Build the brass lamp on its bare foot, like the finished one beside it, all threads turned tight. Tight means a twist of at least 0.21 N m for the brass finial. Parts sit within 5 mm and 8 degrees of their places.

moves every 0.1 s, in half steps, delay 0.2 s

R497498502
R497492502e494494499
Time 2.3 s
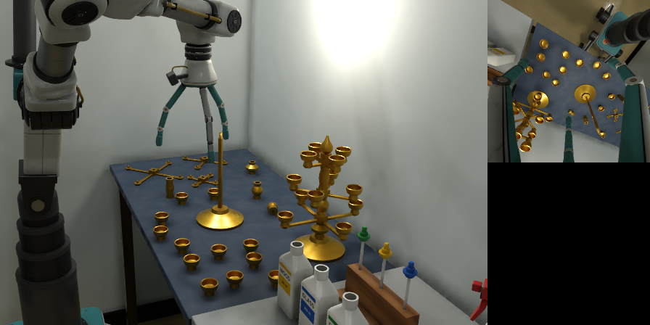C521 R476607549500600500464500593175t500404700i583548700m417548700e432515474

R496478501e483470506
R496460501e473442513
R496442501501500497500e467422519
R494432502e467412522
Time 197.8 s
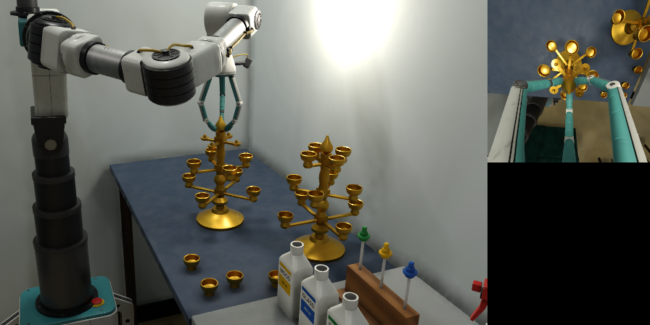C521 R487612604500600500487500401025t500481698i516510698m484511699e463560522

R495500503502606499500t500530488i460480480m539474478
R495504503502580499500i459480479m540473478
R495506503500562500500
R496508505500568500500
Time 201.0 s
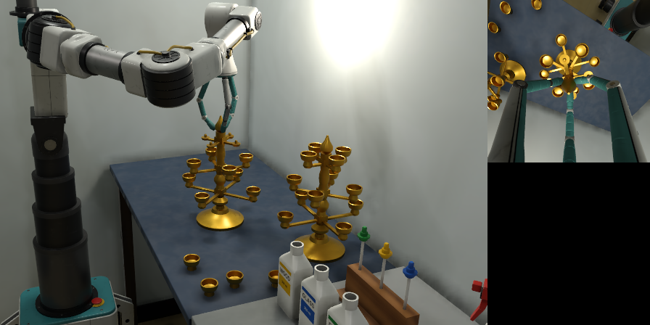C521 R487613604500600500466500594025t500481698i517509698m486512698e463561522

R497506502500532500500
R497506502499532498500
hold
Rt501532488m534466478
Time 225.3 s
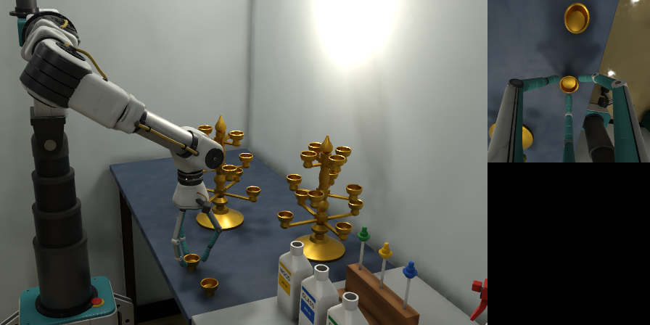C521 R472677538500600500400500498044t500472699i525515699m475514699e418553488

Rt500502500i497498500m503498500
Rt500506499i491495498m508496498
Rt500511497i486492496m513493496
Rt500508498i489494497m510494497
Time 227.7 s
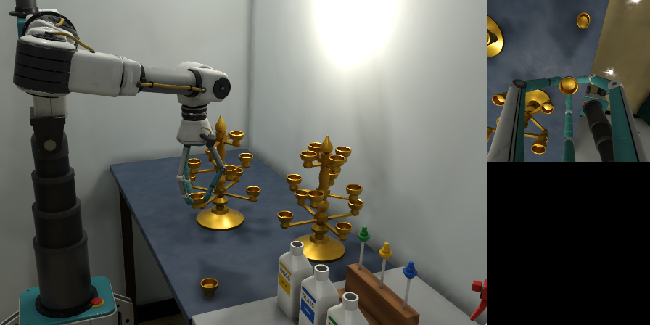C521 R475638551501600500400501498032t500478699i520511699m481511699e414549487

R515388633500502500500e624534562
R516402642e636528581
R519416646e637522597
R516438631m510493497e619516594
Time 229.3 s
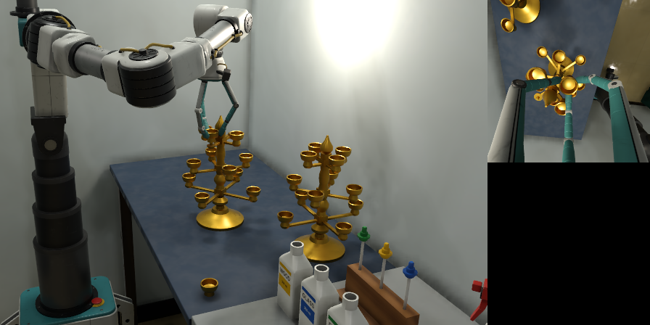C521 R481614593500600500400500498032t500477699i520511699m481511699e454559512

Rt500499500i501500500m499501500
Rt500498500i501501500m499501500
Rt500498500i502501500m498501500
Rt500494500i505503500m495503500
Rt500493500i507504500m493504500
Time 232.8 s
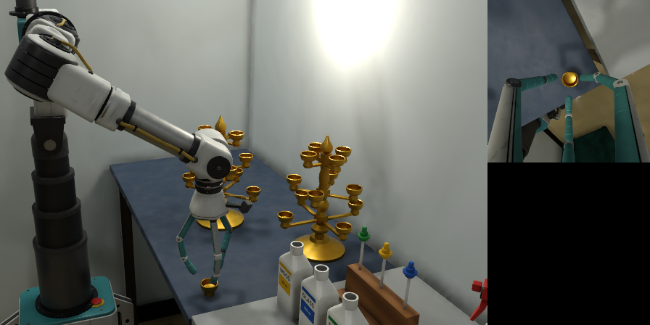C521 R485670511499600500437500422055t500466700i529517699m471517700e412550486

hold
hold
R497520502
R497540502t500503500i498499501m503498500
R497542502t500505500i496498501m505497500
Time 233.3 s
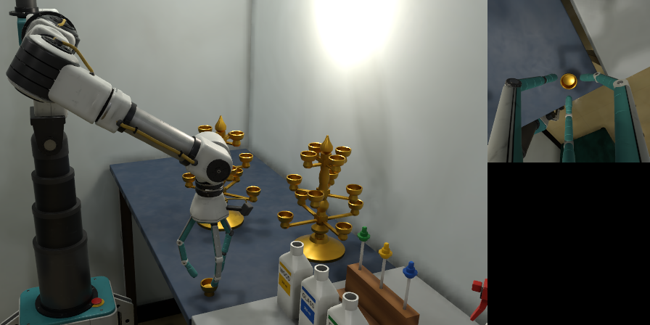C521 R485671511500600500437500422055t500466700i529517699m471517700e413550486

R499528503t500505500i496497500m505497500
Rt500506500i495497500m505497500
Rt500502499i497498499m503498499
Rt500506499i491495498m508495498
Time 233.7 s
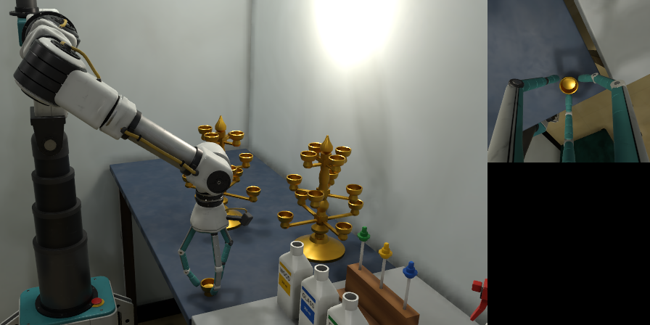C521 R485677511500600500437500422044t500471700i525514700m476514700e416552487

Rt500504500i497498500m502498500
Rt500503499i496498499m504498499
Rt500506498i491495497m509495497
Rt500509497i487492495m514492495
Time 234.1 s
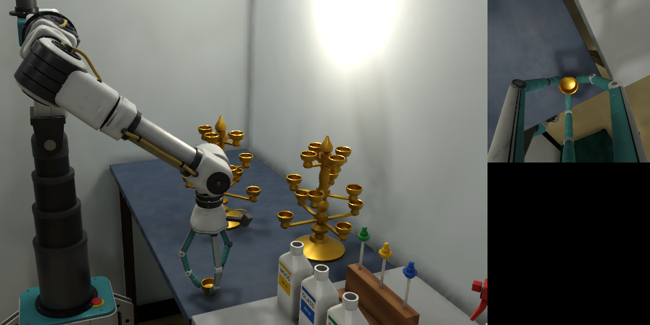C521 R485677511500600500437500422035t500476699i521512699m480512699e416552487

R497494502i488493496
R497476502m512493496
R497456502
R497438502e476490492
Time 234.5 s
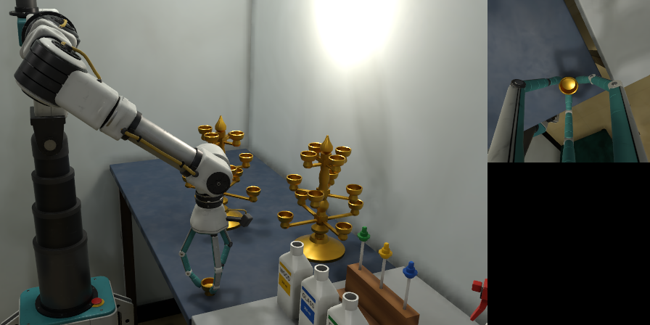C521 R485677511500600500437500422032t500477698i519511698m481511699e416552487

R497430502e470490491
R498444501
R498466501
hold
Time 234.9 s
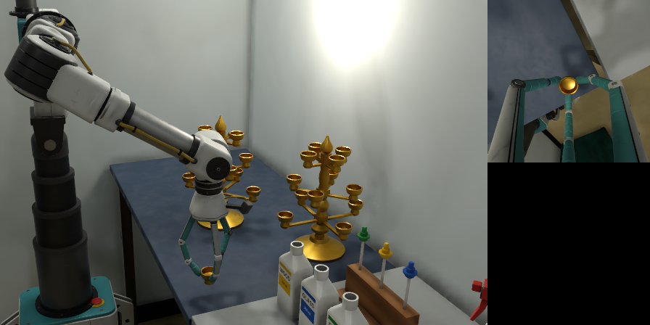C521 R485669511500600500437500422032t500477698i519511698m481511699e412550486

hold
hold
R505464504
R514430510
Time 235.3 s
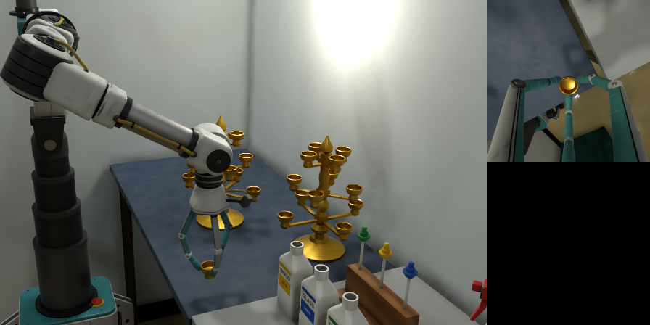C521 R485666511500600500437500422032t500477698i519511698m481511699e410550486

R523390524
R526366540
R528356561500498500500
R526354576
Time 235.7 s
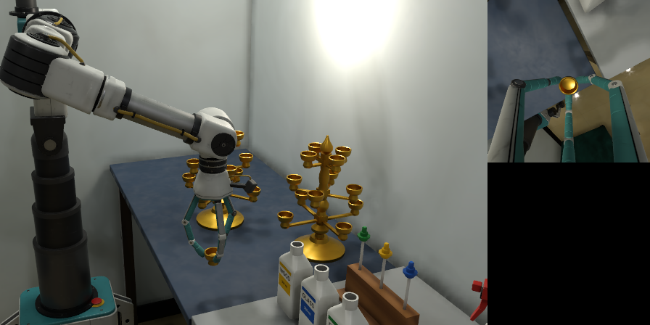C521 R487656513500600500437500422032t500477698i519511698m481511699e409549485

R525360593500494500500
R523366605500494500500
R522376617500492500500
R519384624500492500500i488495497m512492496
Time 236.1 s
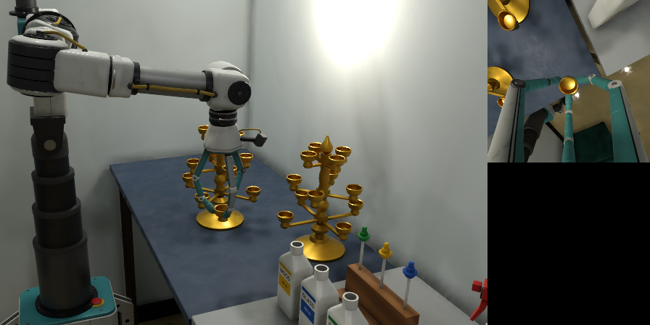C521 R492634525500600500439500421032t500477698i519511698m481511699e411548486

R517392632500492500500
R513398637500492500500
R510406644500490500500
R509414649498490501500e617514569
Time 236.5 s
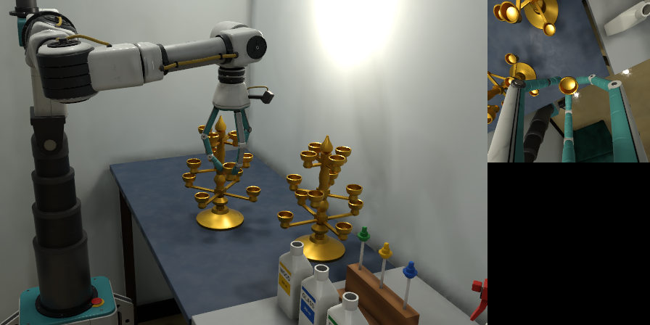C521 R496616544500600500442500418032t500477698i519512699m481511699e423552490

R507424653500492500500
R505430657500492500500
R500442660500492500500
R496454665500490500500e602492601
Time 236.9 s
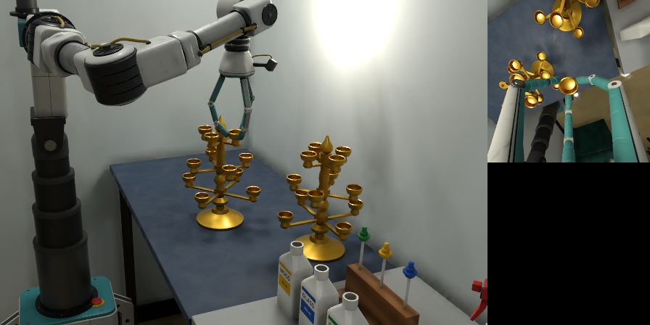C521 R498603568500600500446500416032t500477698i519512699m481511699e441555500

R491472669500492500500e592478605
R484492666500492500500i489493496m513493496e579466603
R476524654
R468554633
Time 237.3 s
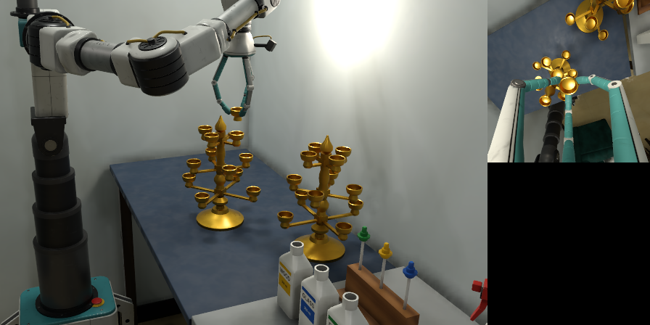C521 R498597593500600500450500413032t500477698i519512699m481511699e459554517

R465572597
R467572560
R475552528
hold
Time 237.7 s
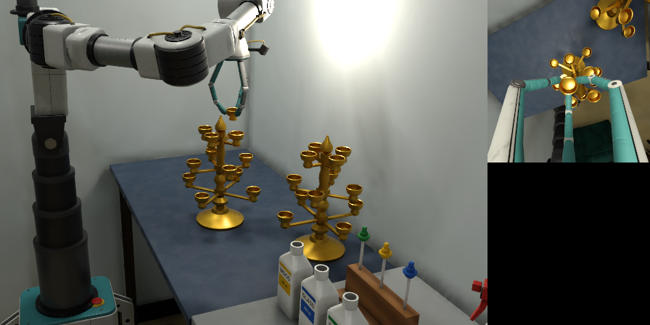C521 R494605613500600499452499412032t500477698i519511699m481511699e469552531

hold
hold
R497498502
hold
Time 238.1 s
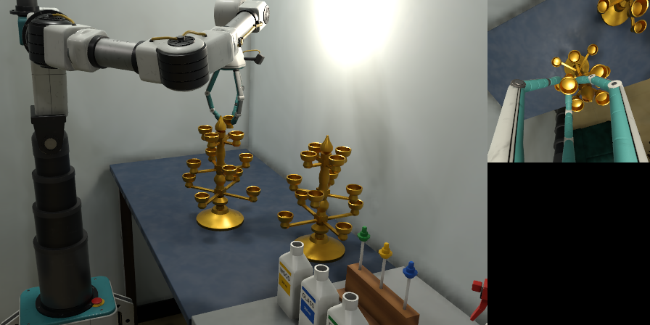C521 R492610616500600500452500412032t500477698i519511699m481511699e469555532

R497500502
R497510502
R498522501
R497530502
R497532502t500506498i492496497m509495497
R497522502t500502499i497499499m503498499
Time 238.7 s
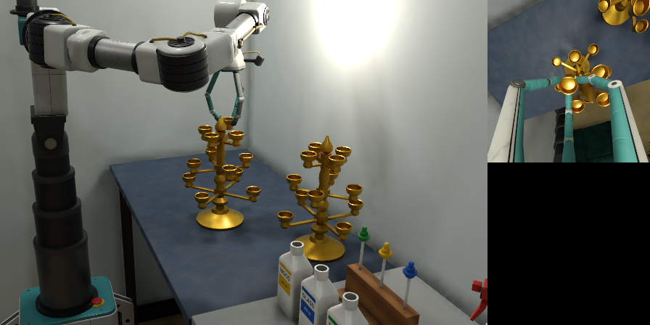C521 R492612616500600500452500412032t500477698i519511699m481511699e469556532

R497512502t500499500i501500500m499500500
Rt500499500i501500500m499500500
Rt500498500i501501500m498500500
Rt500497500i502501500m498501500
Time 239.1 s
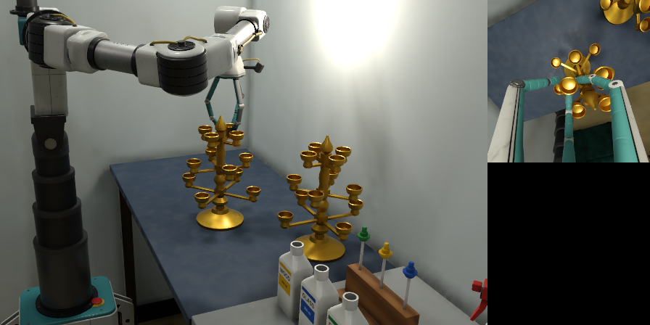C521 R492616616500600500452500412034t500476698i520512698m480512699e469558532

Rt500494500i506503500m494503500
Rt500494501i506504501m493504501
Ri505503501
Rt500498501
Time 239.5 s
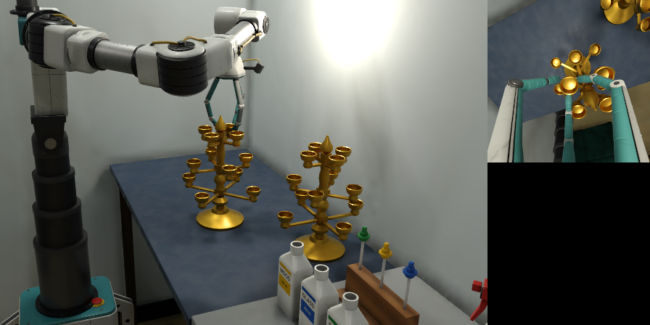C521 R492616616500600500452500412042t500472698i524514699m477513699e469558532

Rm499501500
Rt500499500
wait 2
R497472502t500495500i505503500m495503500
R492448505t500492500i508504500m493504500
R471430526
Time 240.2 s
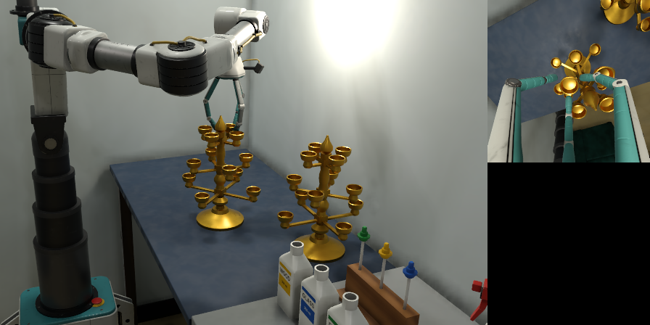C521 R492616616500600500452500412053t500467699i528517700m471517700e469558532

R443428544e517470530
R408434553
R382442546e513458527
R363452525e503452512
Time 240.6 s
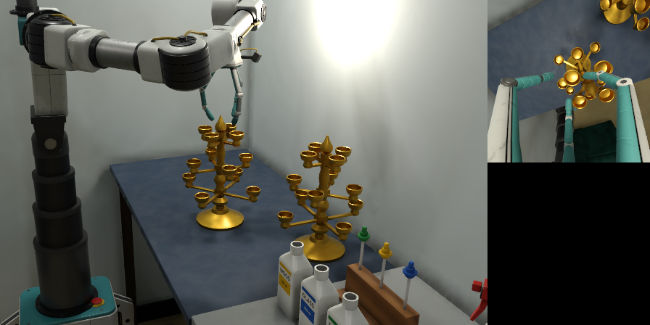C521 R489608619500600500452500412069t500459699i536520699m465520700e471555534

R354464502
R353476476
R361484459
R386490450
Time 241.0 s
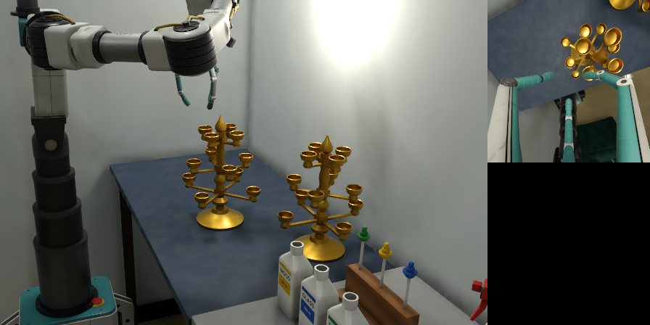C521 R470600624501600500452500412069t500459699i536520699m465520700e472547538

R416494452
R448498465
hold
hold
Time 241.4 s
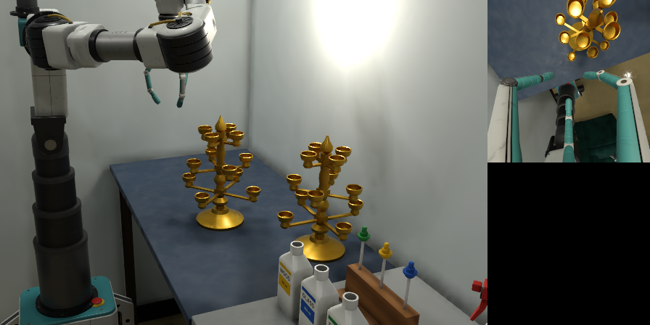C521 R451598617501600500452501412069t500459699i536520699m465521700e470546534

hold
hold
hold
hold
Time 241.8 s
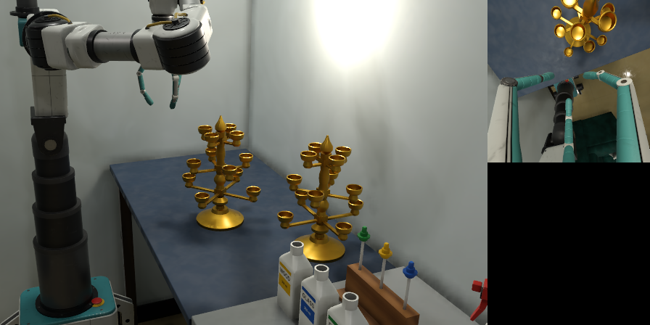C521 R448598615500600500452500412069t500459699i536520699m465521700e469546532

hold
hold
hold
hold
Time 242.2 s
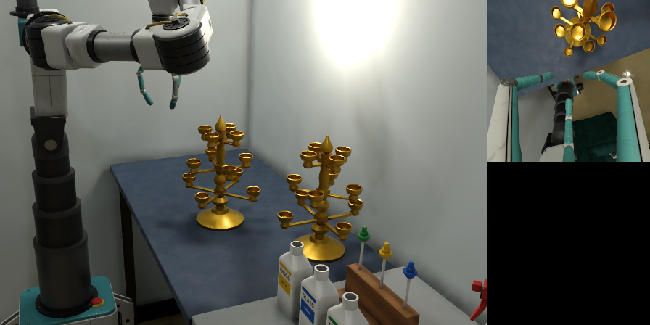C521 R448598615500600500452500412069t500459699i536520699m465521700e469546532

hold
hold
hold
hold
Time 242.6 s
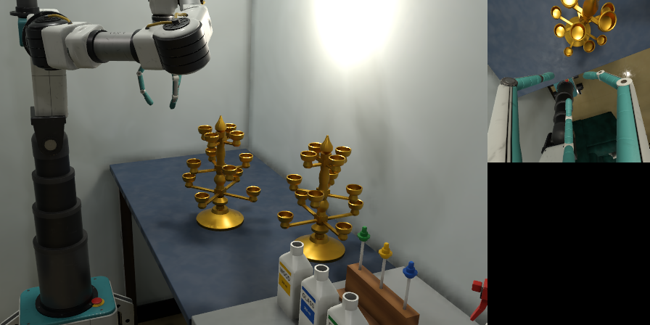C521 R448598615500600500452500412069t500459699i536520699m465521700e469546532

done
